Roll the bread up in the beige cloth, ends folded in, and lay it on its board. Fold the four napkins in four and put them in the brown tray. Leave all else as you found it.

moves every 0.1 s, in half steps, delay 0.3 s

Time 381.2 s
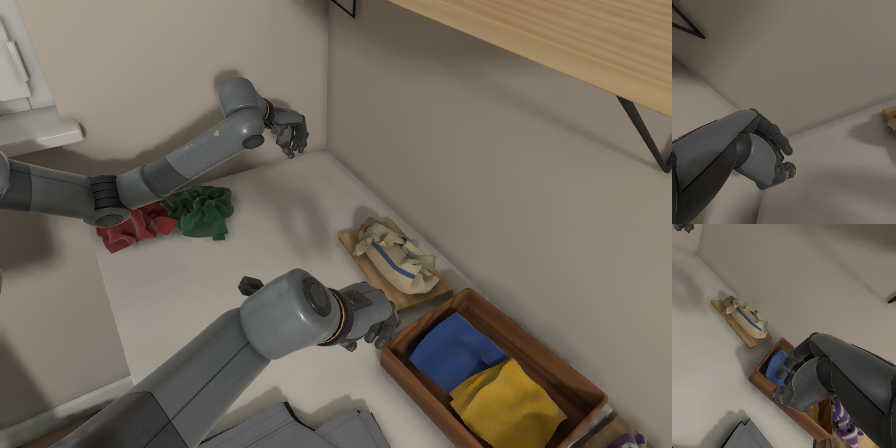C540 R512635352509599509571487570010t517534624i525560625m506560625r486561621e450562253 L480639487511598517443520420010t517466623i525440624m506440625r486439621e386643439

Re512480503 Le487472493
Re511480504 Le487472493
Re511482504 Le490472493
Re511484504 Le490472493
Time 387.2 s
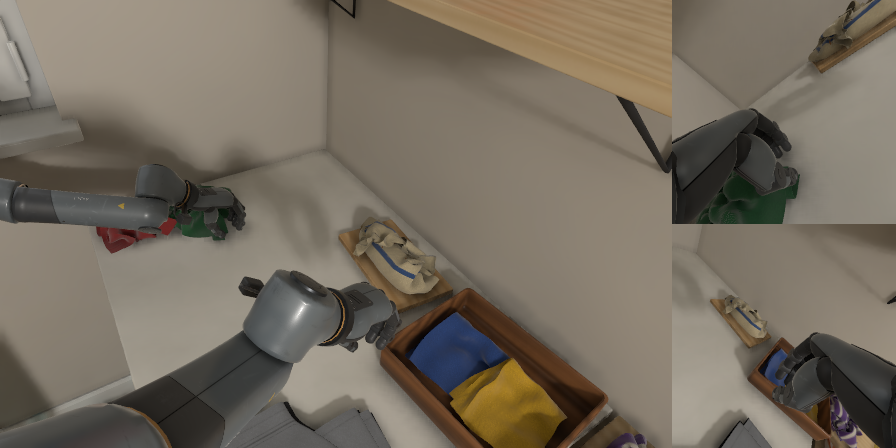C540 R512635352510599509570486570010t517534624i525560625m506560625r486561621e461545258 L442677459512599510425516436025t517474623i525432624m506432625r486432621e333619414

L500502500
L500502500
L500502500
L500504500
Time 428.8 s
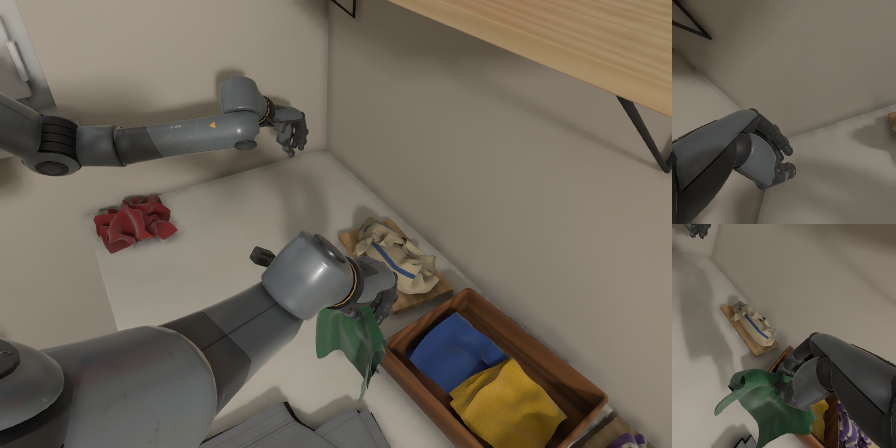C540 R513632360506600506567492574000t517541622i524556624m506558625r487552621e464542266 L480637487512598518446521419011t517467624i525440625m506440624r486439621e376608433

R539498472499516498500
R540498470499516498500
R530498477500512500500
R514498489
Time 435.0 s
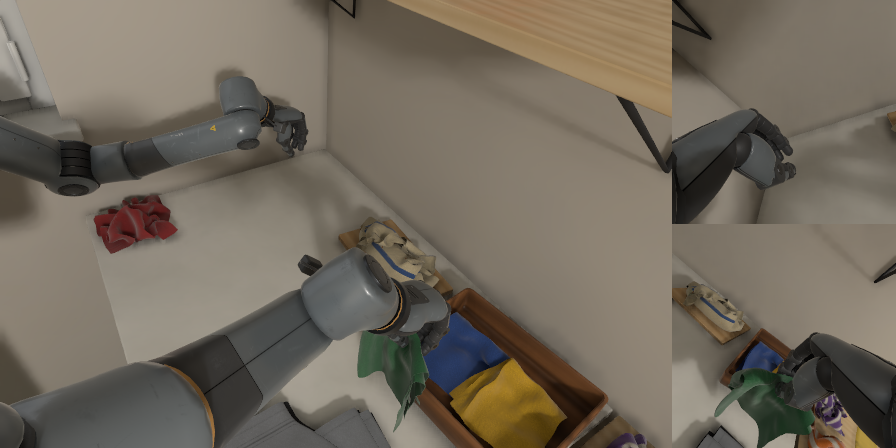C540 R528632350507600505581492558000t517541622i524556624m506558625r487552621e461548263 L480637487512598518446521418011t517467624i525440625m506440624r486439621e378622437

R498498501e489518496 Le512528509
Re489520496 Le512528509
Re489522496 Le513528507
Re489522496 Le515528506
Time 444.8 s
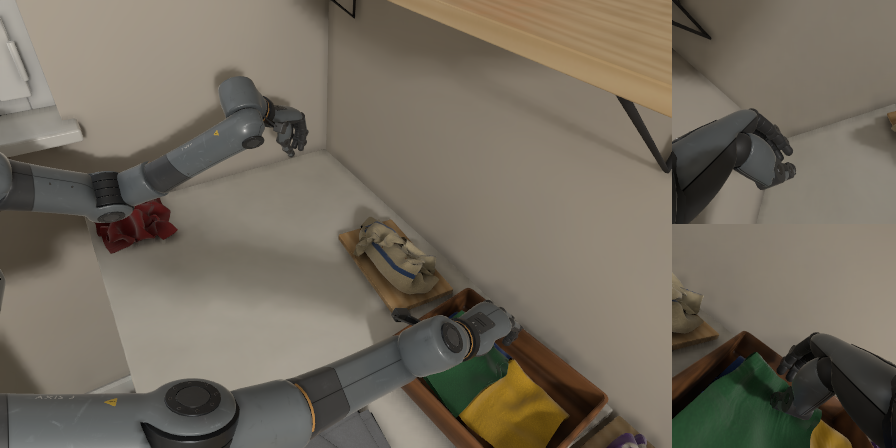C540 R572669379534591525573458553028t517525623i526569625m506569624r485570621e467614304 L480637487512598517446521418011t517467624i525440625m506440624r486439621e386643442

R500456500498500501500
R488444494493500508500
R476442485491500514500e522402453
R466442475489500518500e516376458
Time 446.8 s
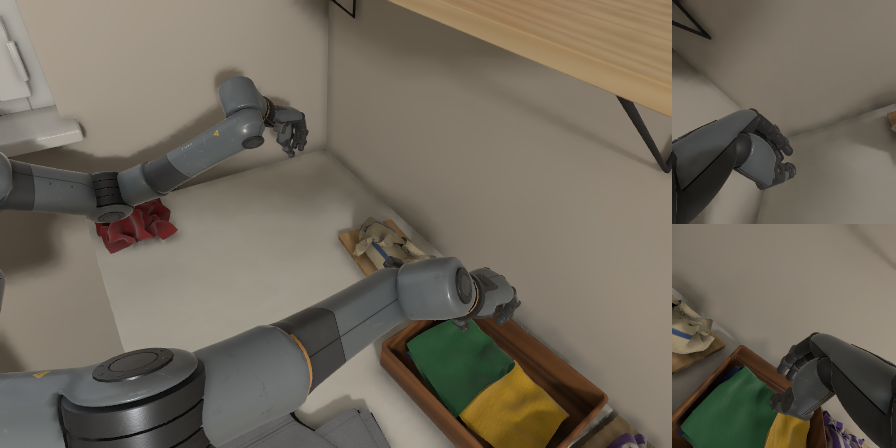C540 R560644370517598512579480558030t517524623i526570625m506570625r485570621e469579291 L480638487512598517446521418011t517467624i525440625m506440624r486439621e386643442

R443480481498496501500t500502500i500499500m500499500
R443480481500496503500t500506499i500496499m500498499r500497500e484470452
R444482482500496503500t500499501i500499500m500498500
R445484484498496504500t500502500i500498500m500499500r500498500
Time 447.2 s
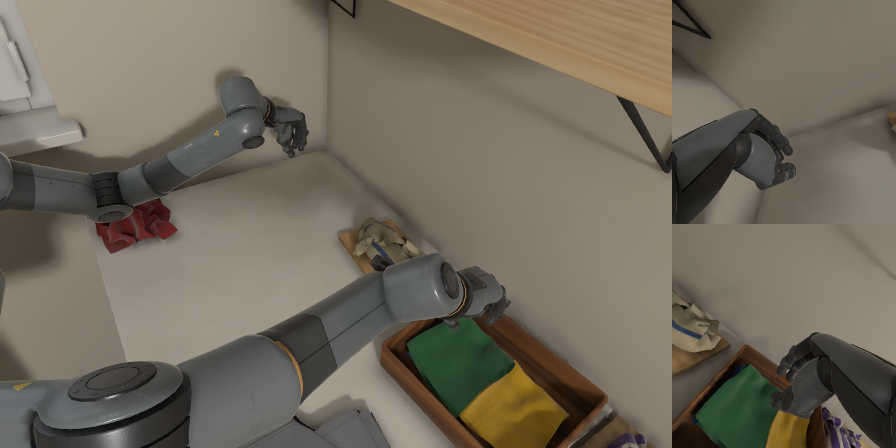C540 R554642368516598511579480558024t517528623i525568625m506569625r485569621e468576285 L480638487511598517446521418011t517467624i525440625m506440624r486439621e386643442

R443486485498496504500t501507498i500495499m500498500
R442488484498494501500t500501500i500498500m500497500r500498500
R441490485498492501500t500503500i500499500m500499500
R442492487498492504500t499497501i500501501m500499500r500498500
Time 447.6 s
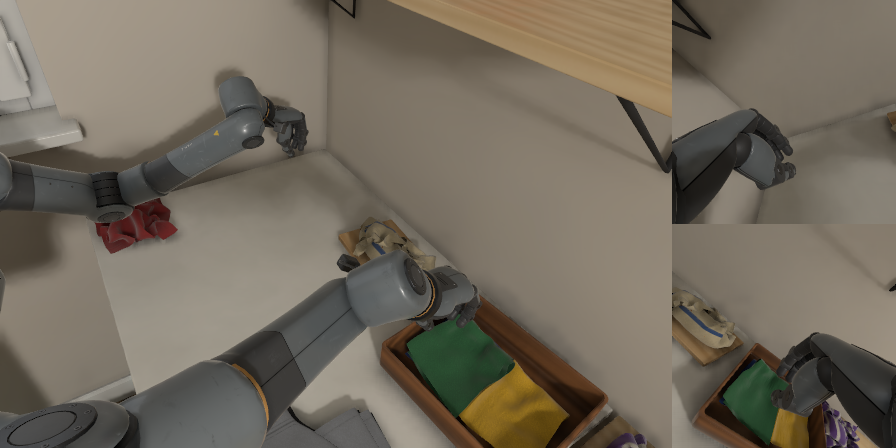C540 R542638364514598511577482561020t517529623i525566624m506567624r486566621e464571275 L480638487511598517446521418011t517467624i525440625m506440624r486439621e386643442

R442494487498492504500t499500500e479484469
R440496488498492501500t500506498i500496499m500497499r500497500e479486469
R440496488498492501500t500501500i500497500m500496500
R442498487498492504500t501503499i500497499m500499500r500498500
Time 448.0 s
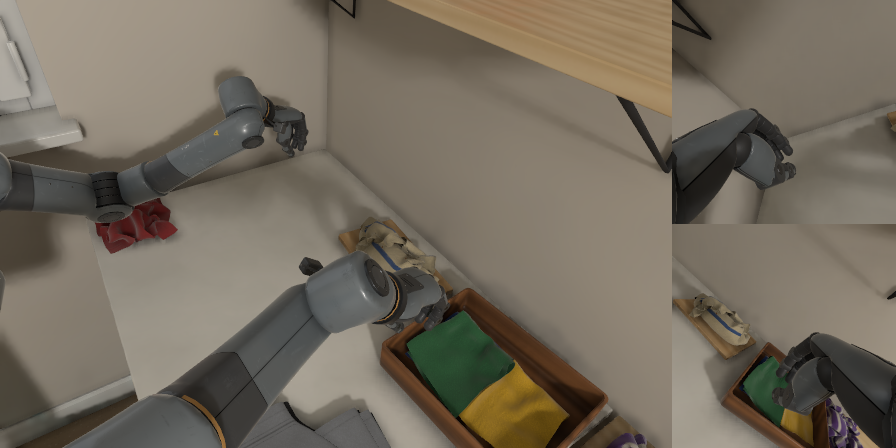C540 R529636361512599511574483565016t517532623i525564625m506565624r486564621e459569266 L480637487512598517446521418011t517467624i525440625m506440624r486439621e386643442

R442496487498492504500t500497502i500500501m500500501
R446496488498492501500t500499500i500499500
R467496493t501507498i500495499m500497499
Rt500501500i500499500m500499500
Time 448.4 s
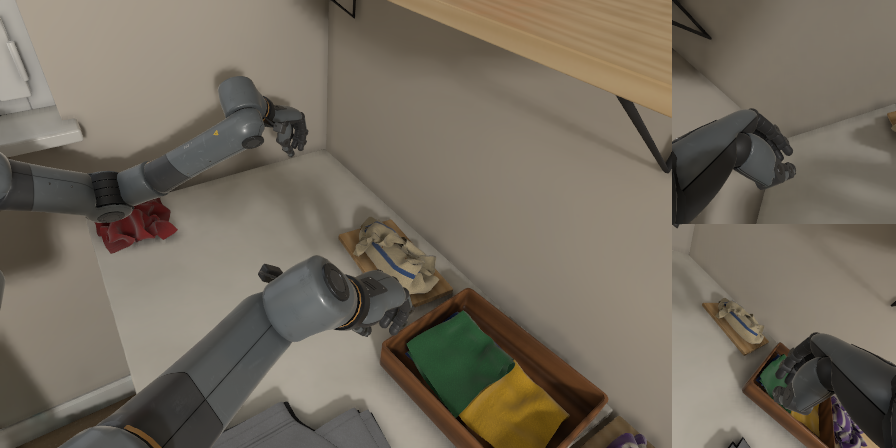C540 R516635358511599510570485569010t517535622i525560624m506562624r486561621e455567258 L480637487512598517446521418011t517467624i525440625m506440624r486439621e386643442

R500500500t500507499i500497499m500498499
Rt499496502i500502501m500499501
hold
hold
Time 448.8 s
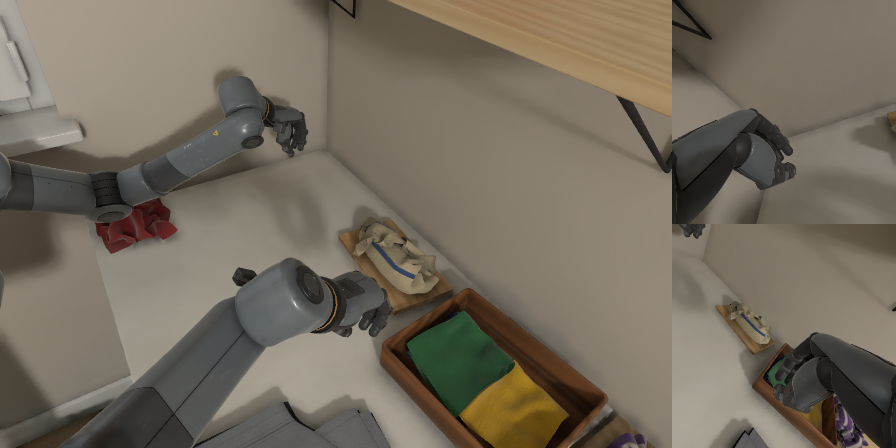C540 R510635356510599510568485571007t517537622i525558624m506561624r486561621e452567254 L480637487512598518446521418011t517467624i525440625m506440624r486439621e386643442

Ri500501500
R502502499t500499500
hold
hold
hold
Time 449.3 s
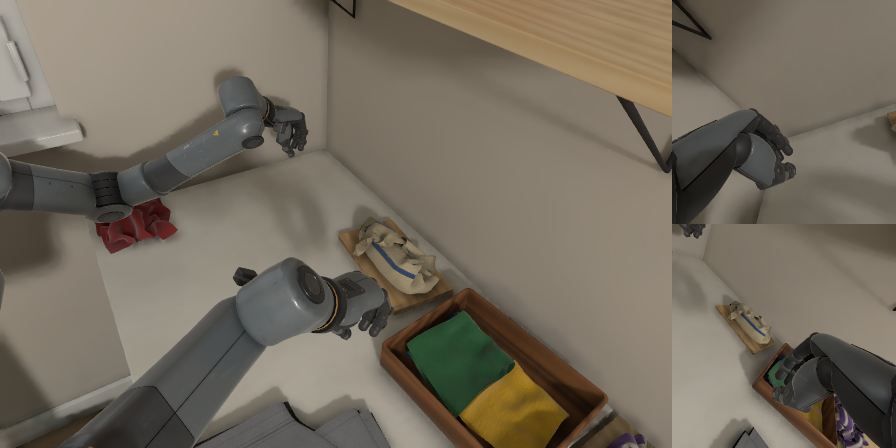C540 R510635356510599510568486571010t517534624i525560625m506560625r486561621e452567254 L480637487512598518446521418011t517467624i525440625m506440624r486439621e386643442

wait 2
Re502492503 Le497496500
hold
R500500500e505488504 L500502500e495490496
Re507488502 Le492488496
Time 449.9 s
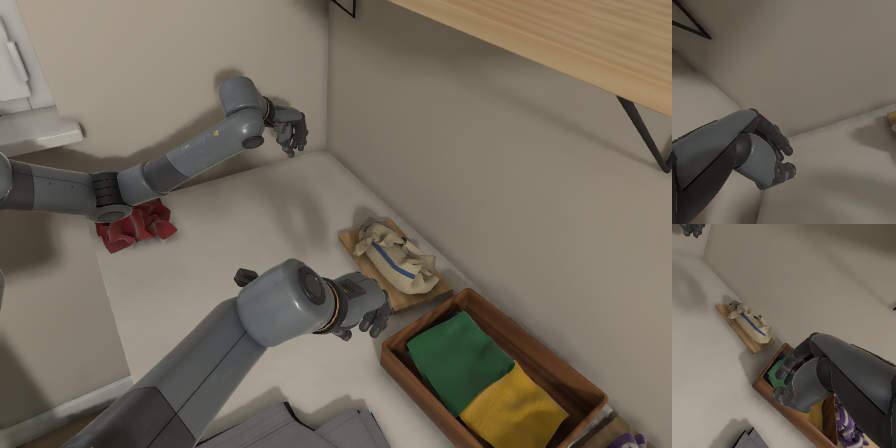C540 R510635356510599510569486571010t517533624i525560625m506560625r486561621e452567254 L480638487512598517446521418011t517467624i525440625m506440624r486439621e386643442

Re507486502 Le492484496
Re508486504 Le491484494
R500502500e508484504 Le491480494
Re510484503 Le488478494
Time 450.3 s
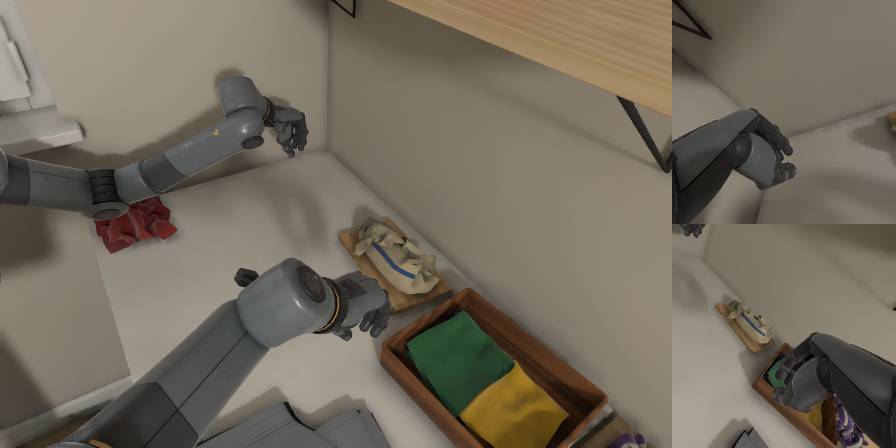C540 R510635356510599510569486571010t517533624i525560625m506560625r486561621e452564254 L480638487512598518446521418011t517467624i525440625m506440624r486439621e385641441

Re510482503 Le488476494
Re511482504 Le488476494
Re511484504 Le488474494
Re511484504 Le490472493
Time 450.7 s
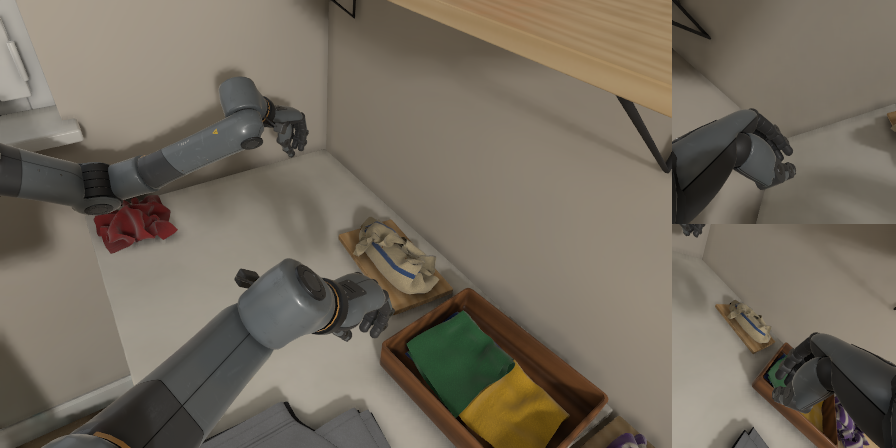C540 R510635356510599510569486571010t517533624i525560625m506560625r486561621e454561255 L480638487512598517446521418011t517467624i525440625m506440624r486439621e383636440

Re511484504 Le488472491
Re511484504 Le490470493
Re509486506 Le490470493
Re508486504 Le491470492
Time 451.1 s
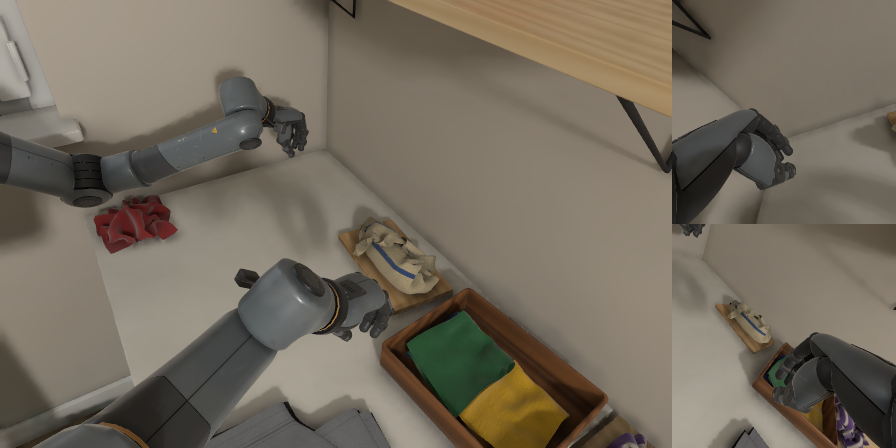C540 R510635356510599510569486571010t517533624i525560625m506560625r486561621e456557256 L480638487511598517446521418011t517467624i525440625m506440624r486439621e380631439

Re508486504 Le491470492
Re508488504 L498500501e491468494
Re508488504 Le492468493
Re506488505 Le494466492
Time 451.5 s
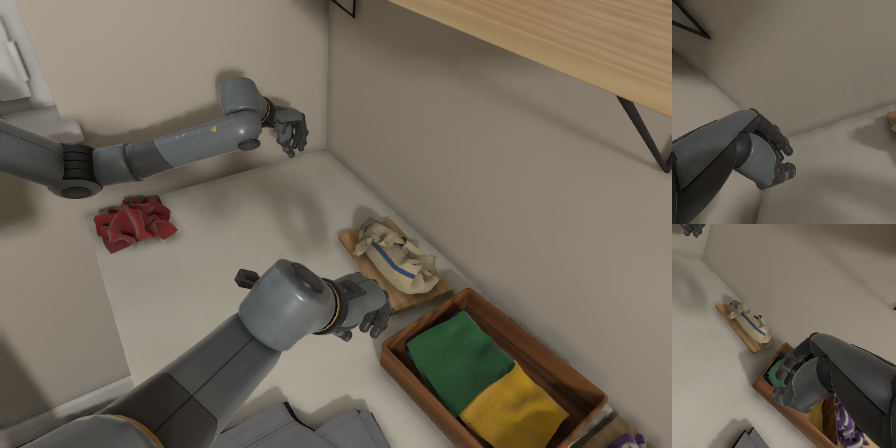C540 R510635356510599510569486571010t517533624i525560625m506560625r486561621e459553257 L480638487511598517446521418011t517467624i525440625m506440624r486439621e378624437

R500500500e506490505 Le494466492
Re506490505 Le495466494
Re505490506 Le495466494
Re504490505 Le495464494
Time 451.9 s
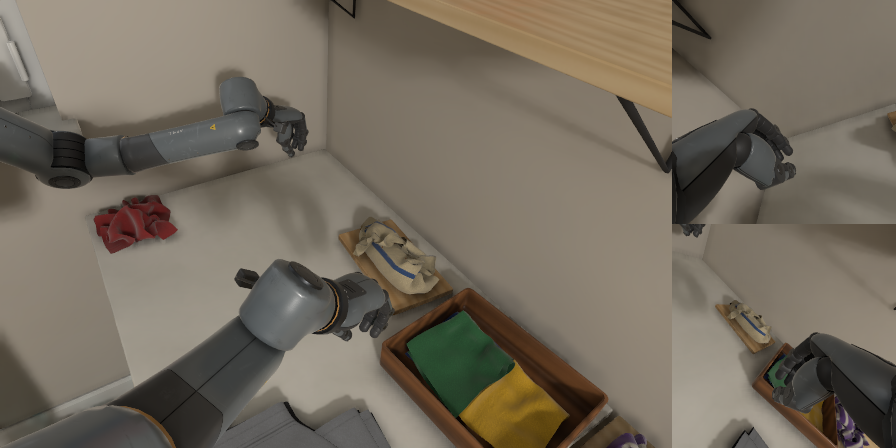C540 R510635356510599510569486571010t517533624i525560625m506560625r486561621e460550258 L480638487511598518446521418011t517467624i525440625m506440624r486439621e377617435

Re504490505 Le498464494
Re502492503 Le498470494
Re501494502 Le499476496
Re501496502 L500498500e500482497
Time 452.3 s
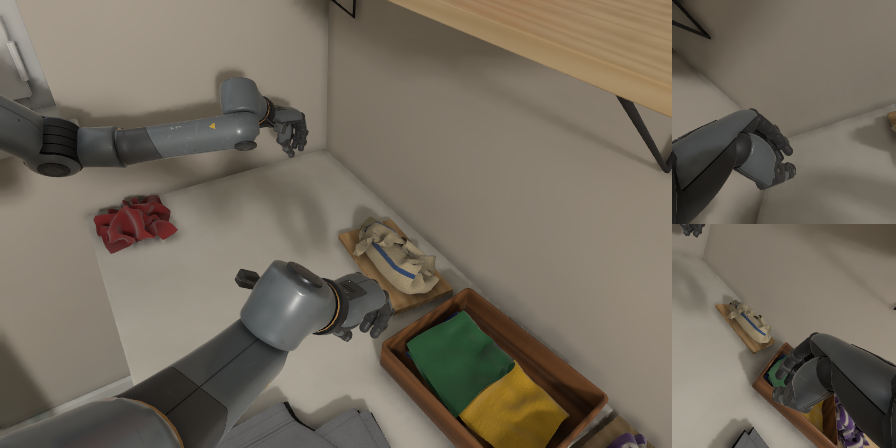C540 R510635356510599511569486571010t517533624i525560625m506560625r486561621e461548259 L480638487511598518446521418011t517467624i525440625m506440624r486439621e375609434

R502498499e501496502 Le500484497
Re500498500
Re501498502 Le499490498
hold
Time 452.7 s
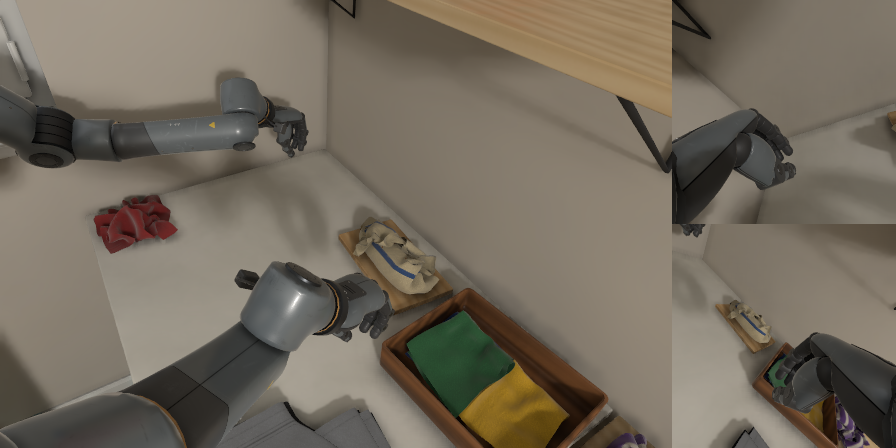C540 R510635356510599511568486571010t517533624i525560625m506560625r486561621e462547260 L480638487511598518446521419011t517467624i525440625m506440624r486439621e375604433

hold
hold
hold
L477506487498498501500t500501500i500499500m500499500r500499500
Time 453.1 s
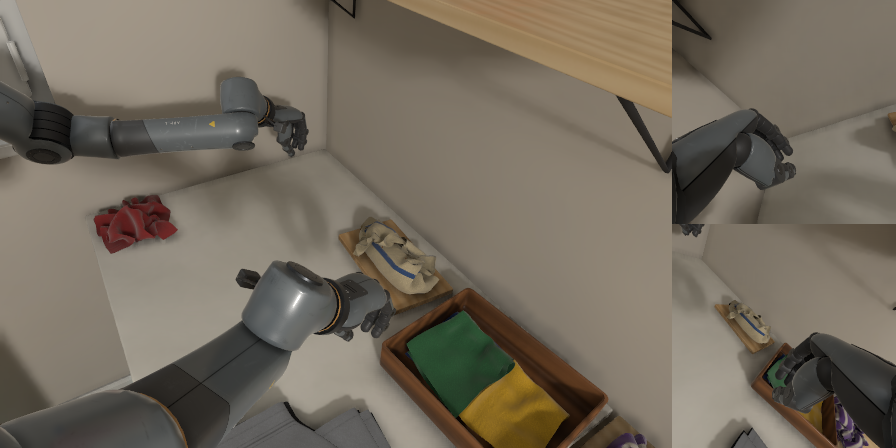C540 R510635356510599511568485571010t517533624i525560625m506560625r486561621e462546260 L480638487512598518446521419011t517467624i525440625m506440624r486439621e375601432

L453514475498496501500t500502500i500497500m500498500r500498500
R497498500 L444516470m500498500r500498500
L444516470498496501500t500503500m500498500r500498500
L444518470498496501500i500498500m500498500r500498500
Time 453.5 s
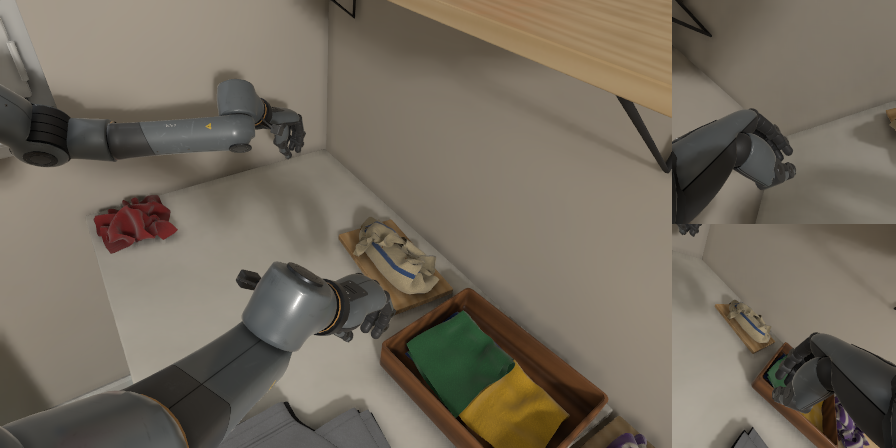C540 R510635356510599511569486571010t517533624i525560625m506560625r486561621e462546260 L477639485511598517447520418012t517467623i525439625m506439624r486439621e373602432

L447518470498496501500t500502500i500498500m500497500r500497500
L447518470498496501500t500502500
L447518470498496501500t500502500i500498500m500498500r500498500e449510483
L444518470498496501500t500502500i500498500e449506483
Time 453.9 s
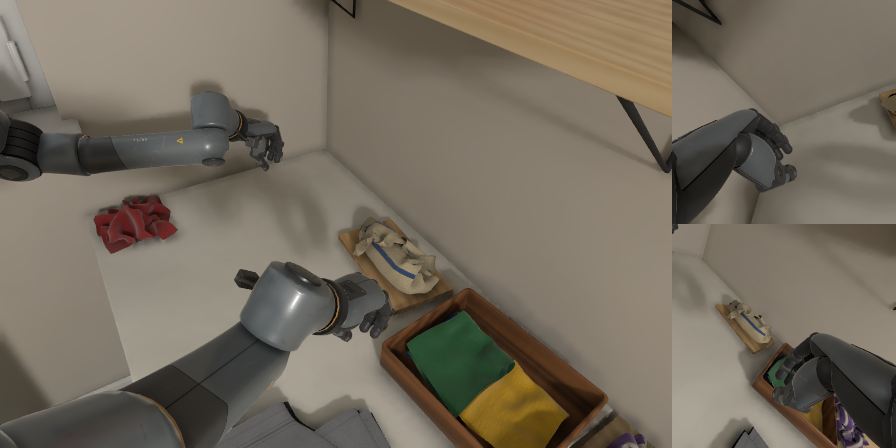C540 R510635356510599511569485571010t517533624i525560625m506560625r486561621e462546260 L464642479510598517449520416017t517470624i525436625m506437624r486436621e361608428

L445518471498496501500t500502500i500498500m500498500r500498500
L447518473498496501500t500502500i500498500m500498500r500498500
L445518474498496501500t500502500m500498500r500498500
L443520478498496501500i500499500
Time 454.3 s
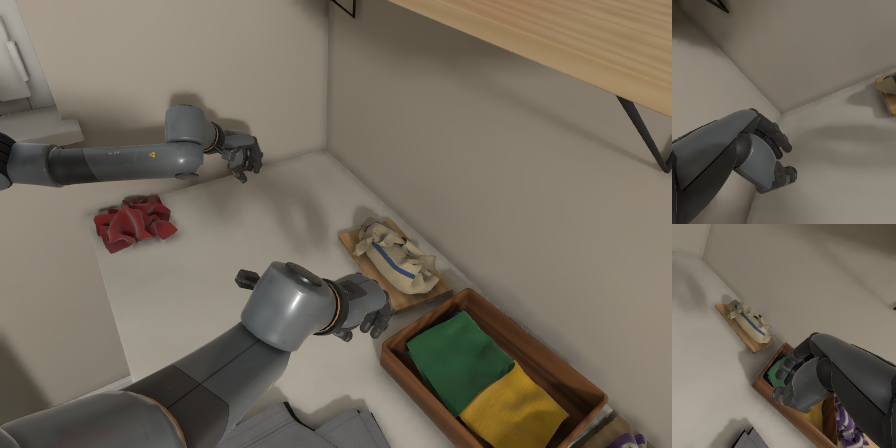C540 R510635356510599511569485571010t517533624i525560625m506560625r486561621e462546260 L453646472509598516452519415022t517472623i525434625m506434624r486434621e350610424

L444520482498494501500
L443522488498494501500
L440522491498496501500e448492484
L438522492498496501500e446488486
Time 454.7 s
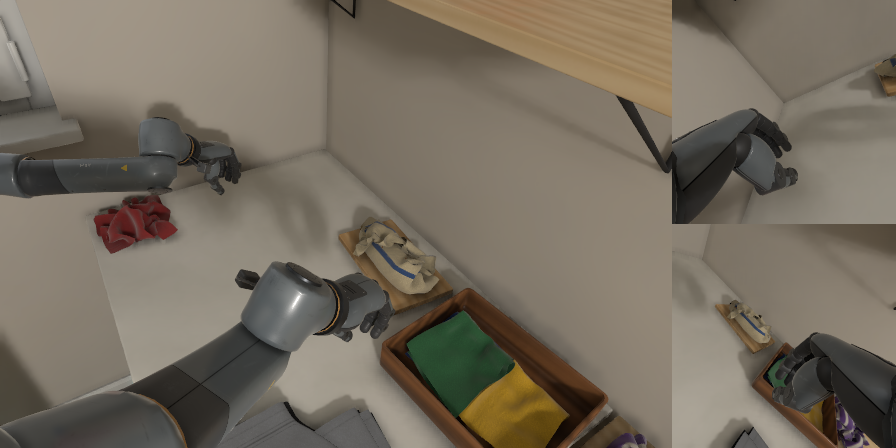C540 R510635356510599511569485571010t517533624i525560625m506560625r486561621e462546260 L440650467508598516454518413026t516474623i525432625m506432624r486432621e339611418

L440522493498494501500e451488482
L442522494500494500500
L442524494500494500500
L444526492498496501500
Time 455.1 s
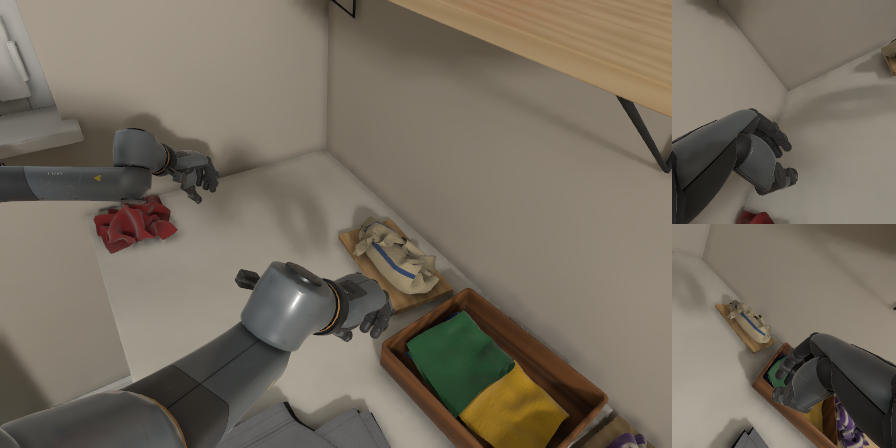C540 R510635356510599511569485571010t517533624i525560625m506560625r486561621e462546260 L427655465507599515458516411026t516474623i525432625m506432624r486432621e327610414

L450530493498496501500
L459536496
L470540497500498500500
L484526499
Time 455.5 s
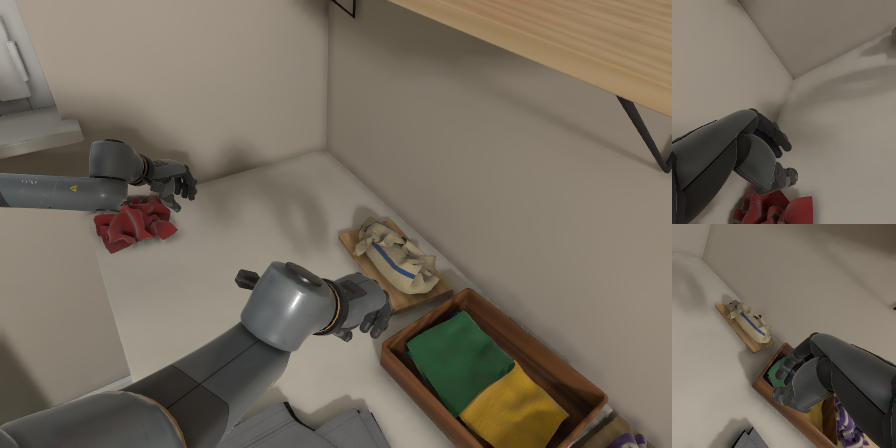C540 R510635356510599511569485571010t517533624i525560625m506560625r486561621e462546260 L415661463506599514461516409026t516474623i525432625m506432624r486432621e317607408

L494508499
hold
hold
L500500500
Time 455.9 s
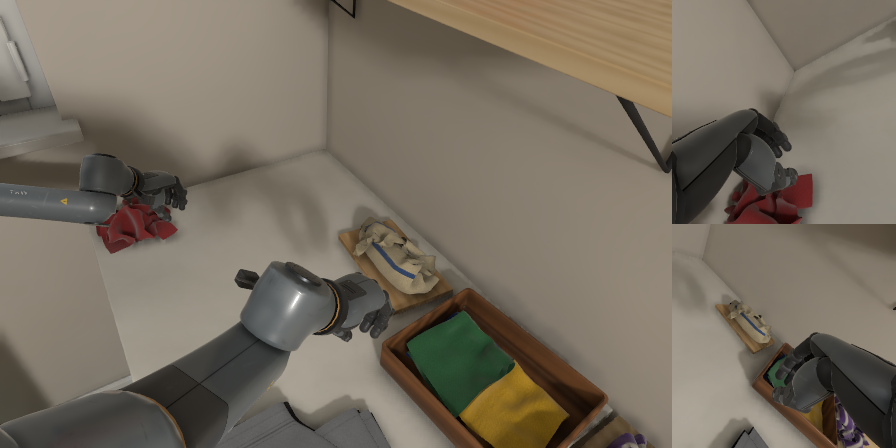C540 R510635356510599511569485571010t517533624i525560625m506560625r486561621e462546260 L409667463506599514462516409026t516474623i525432625m506432624r486432621e314606405

hold
L501508502
L504520505e509504508
L506528508e513506510
L507530510e515506506
L506530508e515506503
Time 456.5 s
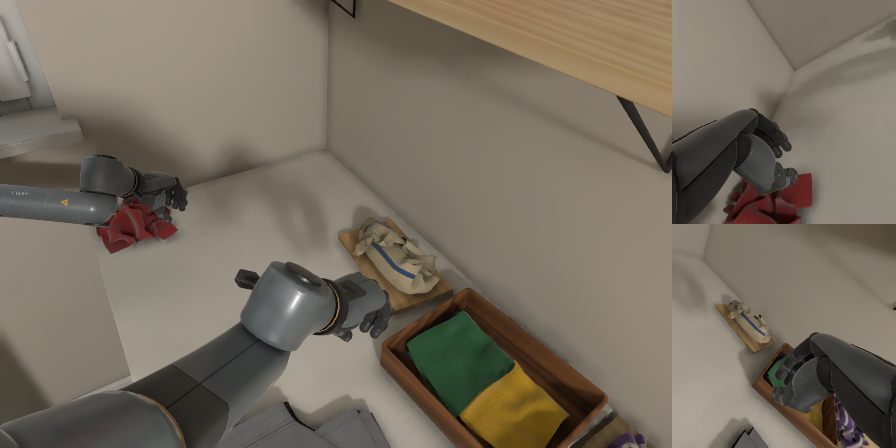C540 R510635356510599511569485571010t517533624i525560625m506560625r486561621e462546260 L410668463506599514462516409026t516474623i525432625m506432624r486432621e314606405

L503530508e515506503
L505524506e512506503
Le507504502
L500502500
